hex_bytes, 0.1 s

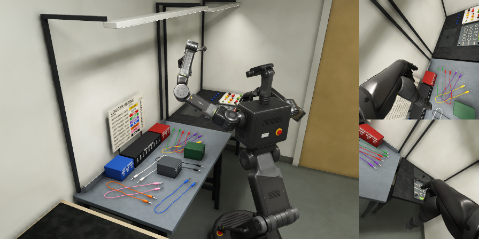R 525 857 2095, -9 98 19, -72 -20 66, 72, tips 15 -12 123, 15 105 124, 6 44 75, -10 40 66, -21 39 60. L 45 530 1879, 0 100 0, 40 0 -92, 71, tips 15 12 123, 15 -104 124, 6 -44 75, -10 -40 66, -22 -39 60. Base. Camera 1947, 0 43 90, 100 1 0

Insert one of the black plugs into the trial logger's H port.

8177A586288E82F83B3FA800800800800800800800800800800800800800800800800800800800800800422800800800800800800800800800800800800800800800800800800
